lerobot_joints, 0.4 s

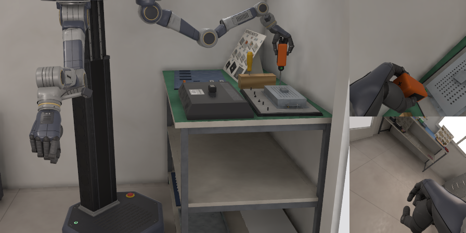R joints 42 49 6 52 -2 -64 -4, 533 -633 78, 0 0 -100, 73 -69 0, 4, tips 18 33 106, 18 61 108, 7 43 74, -10 40 66, -22 39 60. L joints 51 69 3 42 11 -77 -19, 521 689 214, 2 -2 -100, -84 -55 0, 36, tips 15 -21 124, 24 -72 125, 6 -72 125, -10 -42 56, -22 -42 51. Torso joints 619. Base. Camera 1450 -1200 525, -62 72 -30, 76 65 -1
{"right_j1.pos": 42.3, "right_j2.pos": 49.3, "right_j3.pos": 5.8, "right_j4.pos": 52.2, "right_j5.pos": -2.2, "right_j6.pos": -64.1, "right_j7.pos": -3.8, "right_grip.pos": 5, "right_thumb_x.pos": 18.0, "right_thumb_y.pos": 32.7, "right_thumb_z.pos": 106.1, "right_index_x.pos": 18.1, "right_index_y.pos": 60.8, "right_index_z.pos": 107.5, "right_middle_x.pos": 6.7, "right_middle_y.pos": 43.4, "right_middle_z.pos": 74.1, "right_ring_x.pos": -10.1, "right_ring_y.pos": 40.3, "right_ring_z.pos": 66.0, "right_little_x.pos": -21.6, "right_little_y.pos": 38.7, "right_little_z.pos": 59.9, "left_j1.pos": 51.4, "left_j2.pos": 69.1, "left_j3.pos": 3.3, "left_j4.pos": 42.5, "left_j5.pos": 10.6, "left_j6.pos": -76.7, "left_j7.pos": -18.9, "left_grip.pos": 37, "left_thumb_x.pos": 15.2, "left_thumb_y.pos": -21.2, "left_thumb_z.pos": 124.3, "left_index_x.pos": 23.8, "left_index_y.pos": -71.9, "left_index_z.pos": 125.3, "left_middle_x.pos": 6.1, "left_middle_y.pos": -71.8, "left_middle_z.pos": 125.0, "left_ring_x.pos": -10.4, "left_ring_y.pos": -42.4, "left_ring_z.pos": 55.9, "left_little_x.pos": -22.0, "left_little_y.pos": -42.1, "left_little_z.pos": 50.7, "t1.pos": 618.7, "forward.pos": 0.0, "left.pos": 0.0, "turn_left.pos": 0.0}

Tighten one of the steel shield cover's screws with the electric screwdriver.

{"right_j1.pos": 42.3, "right_j2.pos": 49.3, "right_j3.pos": 5.8, "right_j4.pos": 52.1, "right_j5.pos": -2.2, "right_j6.pos": -64.1, "right_j7.pos": -3.7, "right_grip.pos": 5, "right_thumb_x.pos": 18.0, "right_thumb_y.pos": 32.7, "right_thumb_z.pos": 106.1, "right_index_x.pos": 18.0, "right_index_y.pos": 60.7, "right_index_z.pos": 107.5, "right_middle_x.pos": 6.6, "right_middle_y.pos": 43.5, "right_middle_z.pos": 74.3, "right_ring_x.pos": -10.2, "right_ring_y.pos": 40.4, "right_ring_z.pos": 65.8, "right_little_x.pos": -21.3, "right_little_y.pos": 38.7, "right_little_z.pos": 59.9, "left_j1.pos": 51.4, "left_j2.pos": 68.3, "left_j3.pos": 3.4, "left_j4.pos": 42.2, "left_j5.pos": 10.6, "left_j6.pos": -75.7, "left_j7.pos": -19.2, "left_grip.pos": 22, "left_thumb_x.pos": 19.1, "left_thumb_y.pos": -59.6, "left_thumb_z.pos": 109.2, "left_index_x.pos": 21.6, "left_index_y.pos": -51.1, "left_index_z.pos": 119.3, "left_middle_x.pos": 5.4, "left_middle_y.pos": -52.1, "left_middle_z.pos": 117.2, "left_ring_x.pos": -10.1, "left_ring_y.pos": -42.2, "left_ring_z.pos": 56.1, "left_little_x.pos": -21.6, "left_little_y.pos": -42.1, "left_little_z.pos": 50.5, "t1.pos": 618.7, "forward.pos": 0.0, "left.pos": 0.0, "turn_left.pos": 0.0}
